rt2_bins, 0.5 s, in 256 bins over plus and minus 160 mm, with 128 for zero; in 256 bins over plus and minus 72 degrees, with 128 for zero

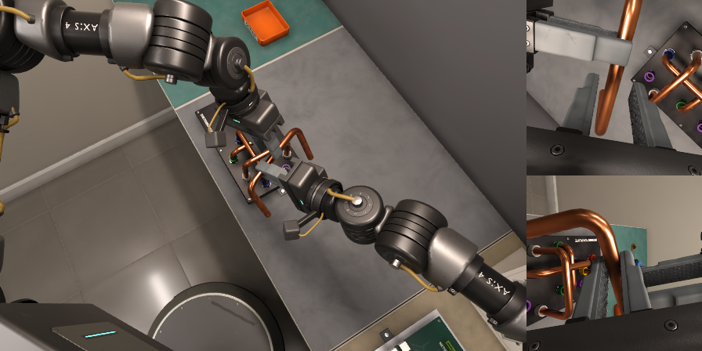R 485 0 1101, 15 89 -44, 8 43 90, 13. L 520 10 1122, -8 -43 -90, 16 89 -44, 30. Base. Camera 271 -113 1745, 30 16 -94, 44 -90 -2

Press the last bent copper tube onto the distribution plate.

0 128 128 128 128 128 128 255 127 121 115 128 128 128 255 128 128 128
